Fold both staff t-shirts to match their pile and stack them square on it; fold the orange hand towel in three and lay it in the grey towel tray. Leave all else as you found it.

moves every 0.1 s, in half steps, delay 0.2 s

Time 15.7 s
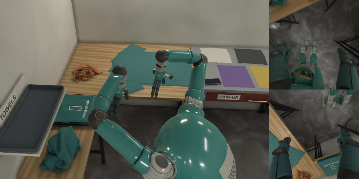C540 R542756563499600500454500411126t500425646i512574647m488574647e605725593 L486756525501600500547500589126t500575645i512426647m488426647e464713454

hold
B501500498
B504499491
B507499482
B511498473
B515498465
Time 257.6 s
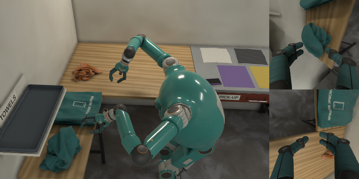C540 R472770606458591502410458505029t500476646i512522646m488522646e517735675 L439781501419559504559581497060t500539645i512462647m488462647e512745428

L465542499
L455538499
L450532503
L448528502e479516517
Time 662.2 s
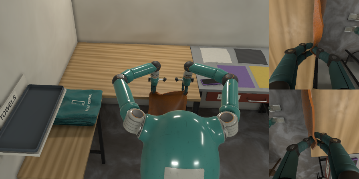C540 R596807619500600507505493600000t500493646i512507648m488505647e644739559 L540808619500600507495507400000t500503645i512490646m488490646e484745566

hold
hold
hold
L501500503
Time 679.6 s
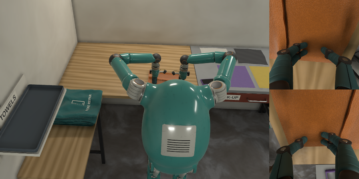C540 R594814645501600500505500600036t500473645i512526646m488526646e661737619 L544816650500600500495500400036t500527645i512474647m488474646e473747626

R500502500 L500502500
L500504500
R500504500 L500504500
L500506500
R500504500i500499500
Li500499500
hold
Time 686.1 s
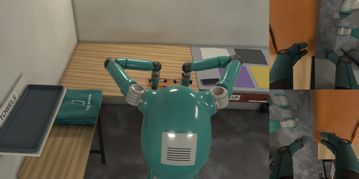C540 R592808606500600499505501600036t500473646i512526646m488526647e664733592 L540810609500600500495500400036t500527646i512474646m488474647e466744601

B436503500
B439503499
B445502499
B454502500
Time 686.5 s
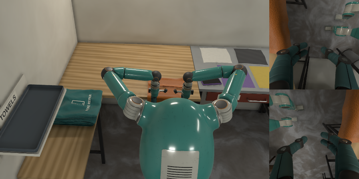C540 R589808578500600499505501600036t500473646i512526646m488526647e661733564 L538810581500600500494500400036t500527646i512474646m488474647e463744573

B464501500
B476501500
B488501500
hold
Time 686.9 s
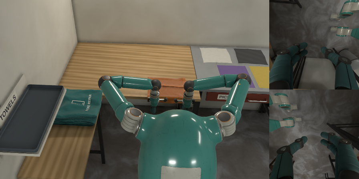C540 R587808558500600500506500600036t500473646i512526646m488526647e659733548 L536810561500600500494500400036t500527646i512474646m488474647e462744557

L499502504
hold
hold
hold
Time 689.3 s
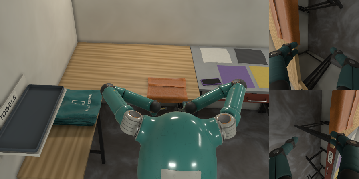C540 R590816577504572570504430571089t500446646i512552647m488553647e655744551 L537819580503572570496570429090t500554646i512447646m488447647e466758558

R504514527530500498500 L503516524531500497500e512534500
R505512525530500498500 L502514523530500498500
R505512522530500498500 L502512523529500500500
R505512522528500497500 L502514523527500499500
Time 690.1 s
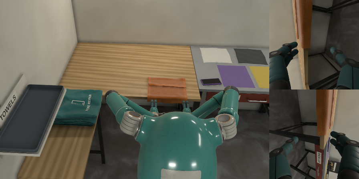C540 R592820588505534594502406534089t500446646i512552647m488553647e649759553 L538824591505534594498594466090t500554646i512447646m488447647e471771558

R503510517520500499500e487524501 L502508516520500499500
R503508514516500498500 L500508514517500499500
R502504508510500499500 L502504508510500499500
R501502503
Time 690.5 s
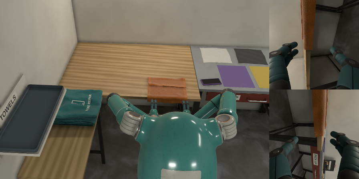C540 R593822592505522597501403522089t500446646i512552647m488553647e646764554 L539825594505522597499598478090t500554646i512447646m488447647e473776557

hold
hold
R500500507t500505500i500497500m500496500 L499500509t500496500i500505500m500504500
R500500514i500491500m500490500 L499500516t500495500m500510500
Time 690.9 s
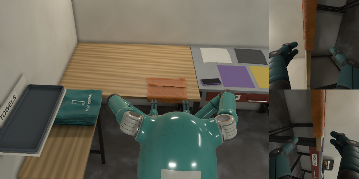C540 R593822592505521598501402521089t500446646i512552647m488553647e646764554 L539826595505521598499598479089t500554646i512447646m488447647e474776557

R501500520i500496500 L500500519i500505500
R500500522i500496500m500495500 L498502521i500505500m500505500e502490504
R501500524i500496500m500497500 L499500523t500498500i500505500m500503500e504488505
R501500524t500502500 L500500526
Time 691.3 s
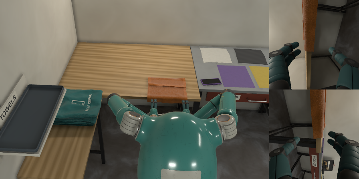C540 R593822596505521598501402521078t500451646i512547647m488545647e646764554 L538826599505521598499598479078t500549646i512453646m488456647e473775558

R500500526t500503500 L501500527t500497500i500503500
R500500529t500504500e496490502 L500500529t500496500
R500500529t500501500i500499500m500498500e495488504 L501500527
R501500527t500506499i500494499m500494499 L500500529t500499500i500503500m500503500
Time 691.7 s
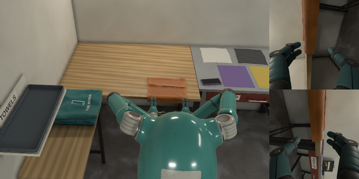C540 R593822602505521598501402520072t500454646i512543647m488543647e646762554 L539825605505521598499598479072t500546646i512457646m488457647e473773558

R501502527t500500499i500499500m500499500 L503500528t500494500i500506500m500506500
R503498528t500507500i500495500m500496500 L502496530t500498500i500502500m500501500
R501498527t500499500i500503500m500503500 L501496527t500499500i500498500m500498500e504490505
R502496526 L501496524e506488506
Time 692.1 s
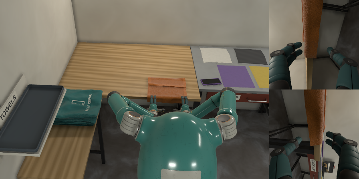C540 R593822608505521598501402521067t500456645i512540647m488540646e646761554 L539825611505521598499598479065t500542646i512460646m488460647e473772558

R502496523m500503500 L502496523
R500494522 L503496521
R501494520e496488502 L501494520
R501494517 L501494517
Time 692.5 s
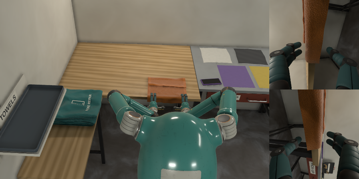C540 R593821613505521598501402521070t500456645i512543646m488543646e647760554 L539825616505521598499598479069t500543646i512457646m488457647e474770559

R499498509
hold
hold
hold
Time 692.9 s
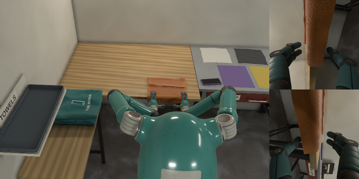C540 R593820615505521598501402521070t500456645i512543646m488543647e646758555 L539824618505521598499598479069t500543646i512457646m488457647e474769559

R501498498t500505500i500495500m500495500 L500498500t500495500i500505500m500505500
R501496498 L501496498
R501496498t500505500i500495500m500495500 L499494497i500505500
R499496497t500505500i500495500m500495500 L499496497t500495500i500505500m500505500
R499496497t500505500i500495500m500495500 L499496497t500495500i500505500m500505500
R499496497t500505500i500495500m500495500 L501496496t500495500i500505500m500505500
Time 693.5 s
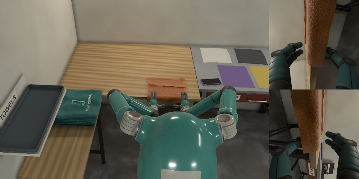C540 R593819615505521598501402521060t500461645i512538646m488538647e646758554 L539823618505521598499598479060t500539646i512462646m488462647e474769559

R499496494t500505500i500495500m500495500 L499496494t500495500i500505500m500505500
R500496493t500505500i500495500m500495500 L499498494t500494500i500505500m500505500
R500496493500502500500t500505500i500495500m500495500 L499498494t500494500i500505500m500505500
R500496493t500505500i500495500m500495500 L500498493t500494500i500505500m500505500
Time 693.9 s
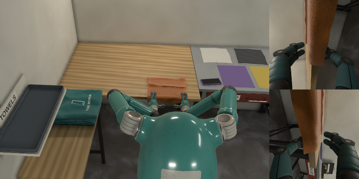C540 R593819614505521598501402521049t500466645i512533647m488533647e647757554 L539822617505521598499598479049t500533646i512467647m488467647e474769559

R499498494t500505500i500495500m500495500 L500496493t500494500i500505500m500506500
R501498496t500505500i500495500m500495500 L500496493t500494500i500505500m500506500
R501498496t500505500i500495500m500495500 Lt500499500i500505500m500506500
R501498496t500505500i500495500m500495500 L499498497i500505500m500506500
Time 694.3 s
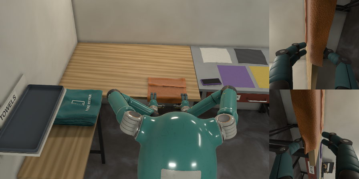C540 R593818612506521598501402521038t500472645i512527647m488527647e647757554 L539822615505521598499598479036t500527646i512473647m488473647e473769559

R499496497t500505500i500495500m500495500 L501496498i500505500m500506500
Rt500505500i500495500m500495500 L501496498i500505500m500506500
R500496500t500505500i500495500m500495500 Li500505500m500506500
R501498498t500505500i500495500m500495500 L498498499i500505500m500506499
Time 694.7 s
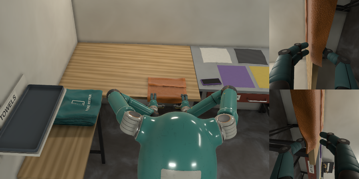C540 R593817612506521598501402521025t500479645i512521647m488521647e647757554 L539821614505521598499598479029t500526646i512479647m488481647e473768559

R501498498t500505500i500495500m500495500 Li500505500m500506499
R499498497t500505500i500495500m500495500 L501496498i500505500m500505500
R498496499t500505500i500495500m500495500 L501496498i500505500m500504500
R498496499t500505500i500495500m500495500 Li500505500m500504500
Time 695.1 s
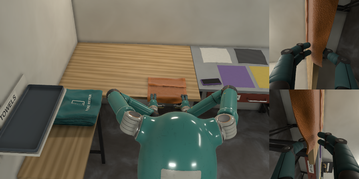C540 R593817611506521598501402521015t500484645i512516647m488516647e647757554 L539821614505521598499598479024t500526646i512484647m488487646e473768559

Rt500505500i500495500m500495500 L498498499i500505500m500505500
R501498498t500505500i500495500m500495500 Li500505500m500505500
Rt500505500i500495500m500495500 L501500498i500505500m500505500
Rt500505500i500495500m500495500 L501500498i500505500m500505500
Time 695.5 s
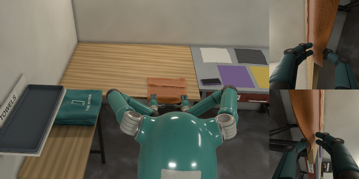C540 R593816611506521598501402521004t500490645i512510647m488510647e648757554 L539820614505521598499598479018t500526646i512489647m488491647e472768559

Rt500505500i500494500m500494500 Li500505500m500505500
Rt500506499i500493499m500493499 Li500505500m500506500
Rt500502499i500492499m500492499 L500500500i500506499
R500498500t500509496i500492497m500492497 Lt500494498i500504498m500505497e505496503
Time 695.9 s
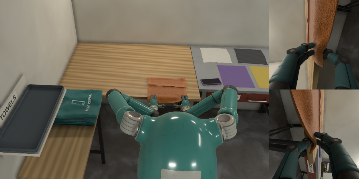C540 R593816611506521598501402521000t500492647i512508648m488508648e648756554 L539820614505521598499598479014t500526646i512494647m488495647e472768559

Rt500519491i500485493m500485493 Lt500483494i500511494m500512493
Rt500529484i500479488m500479488 Lt500475490i500517490m500519489
R499500502t500530482i500478487m500477487 Lt500477490i500517490m500519489
Li500516492m500519490
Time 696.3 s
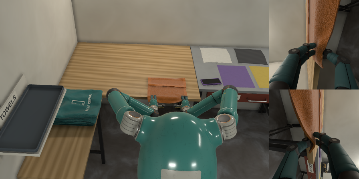C540 R593816611506521598501402521000t500492647i512505648m488506648e648756554 L539819614505520598499598480001t500517643i512499645m488498646e473767560

Rm500478488
Rt500528483 Lm500520490
Li500516491
R499502502 Lt500483492
Li500516491m500520489
hold
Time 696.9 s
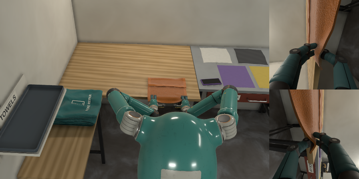C540 R593816611506521598501402521000t500493647i512505647m488505648e648757554 L539819614505520598499598480000t500514642i512501645m488499646e473767560

hold
R502496504493500500500e503482499 L498502503493498500500
R501492506487500501500e507468500 L499498504486498500500
R500488507482500502500 L500496507481500500500
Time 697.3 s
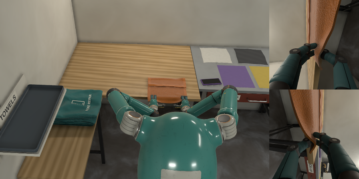C540 R593815611506524597501403524000t500493647i512505647m488505648e648755554 L539818614504523597499597477000t500514643i512501645m488500646e473766560

R501492506480498501500 L500496507478500500500
R502488508480498501500 L499492509477500502500
R502490508478500500500i500479488 L501490510477500502500
R501488510476500501500 L500488512476500501500
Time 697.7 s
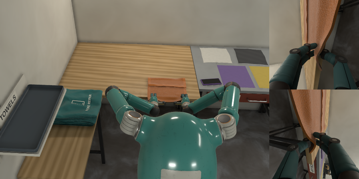C540 R594814613505538592502407538000t500493647i512505647m488505648e651748553 L539817615504538593498593462000t500514643i512501645m488501646e471761560

R502486511474500502500 L500486514474500500500i500516491e494456501
R502486511474500502500 L499482516473500501500
R502488511473500501500 L501480517474500502500
R501490513473500501500e499456494 L501484517473500501500i500515492m500516491
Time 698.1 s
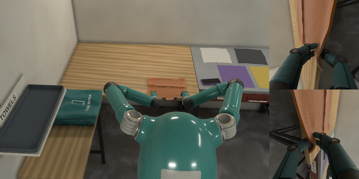C540 R594811615504554584503416554000t500493646i512505647m488505648e653741552 L539815617504555584497584445000t500515643i512501645m488502645e469753560

R501488513473500501500e496458495 L500486514471500500500i500516491m500517490
R501486513470500502500 L501486513470500502500
R501488513470500502500 L501488513470500502500
R500488514472500503500 L501486513473500501500
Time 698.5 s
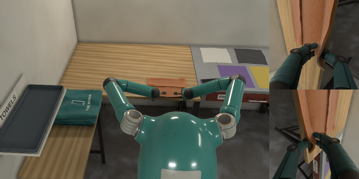C540 R594809617503571570503430571000t500493646i512505647m488505648e652732551 L540812620503571570497570429000t500515643i512502645m488502645e470745560

R501490513470500502500 L498488513473500501500
R501488513471500500500 L501488513470500502500
R501490513473500501500 L501488513470500502500e523476505
R501492513474500502500 L500490512473500501500e520484506
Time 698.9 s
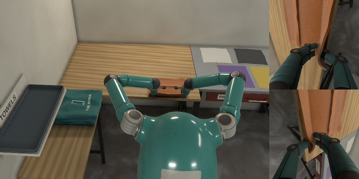C540 R594807619503583556504444583000t500493646i512505647m488505648e650728551 L540810622503583556496556417000t500515643i512502645m488502645e472740561

R500492512474500502500 L500490512476500501500e522492507
R501494510476500501500 L501494510476500501500
R500488514478500500500 L501486513477500502500t500481491
R501498510478500500500 L499496509479500503500
